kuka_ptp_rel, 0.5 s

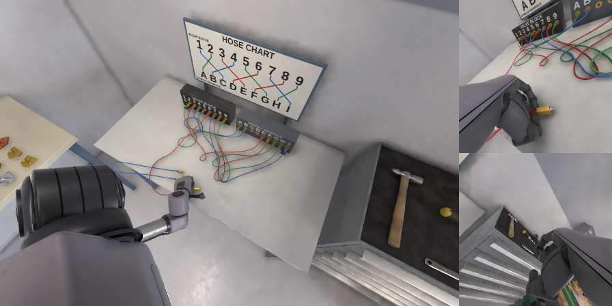R joints -25 15 140 0 -50 0, 406 -311 296, 48 -15 -87, 87 20 45, 12, tips 16 27 109, 23 66 110, 5 44 74, -11 40 66, -27 37 59. L joints -39 5 98 -41 -52 105, 186 387 1, 12 -3 -99, -26 -97 0, 0, tips 14 -34 108, 22 -54 109, 5 -43 68, -11 -40 60, -27 -38 54. Torso joints 601. Base. Head 59 62. Camera 193 55 896, 24 40 -88, 86 -51 0

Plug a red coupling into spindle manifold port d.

R: GRIP(12.4)
L: PTP_REL {A1 -2.54, A2 0.94, A3 11.69, A4 4.50, A5 -7.46, A6 -6.45}
L: SET_middle({middle_x 0.0, middle_y 0.0, middle_z -2.8})
L: SET_ring({ring_x 0.0, ring_y -1.0, ring_z -1.5})
L: SET_little({little_x -0.1, little_y -1.2, little_z -2.8})
